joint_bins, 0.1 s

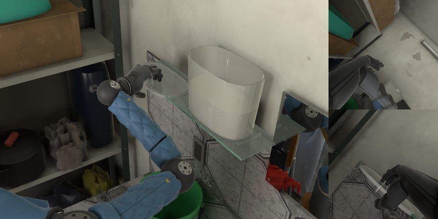R joints 79 34 -55 103 11 -93 60, 637 -240 1579, 60 -22 -77, 72 -26 64, 52, tips 17 13 124, 27 81 125, 6 83 125, -16 81 121. L joints 92 23 -10 128 70 -89 128, 296 78 1867, 2 -100 4, -100 -2 -6, 96, tips 17 13 122, 29 -106 124, 6 -107 125, -18 -107 121. Torso joints 710. Camera -448 -541 2237, 81 18 -56, 22 -98 0

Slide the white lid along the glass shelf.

128 128 126 130 123 129 129 119 128 134 127 128 126 127 128 126 127 128 126 128 128 128 128 128 128 128 128 255 128 128 128 128 128 128 128 128 128 128 128 128 128
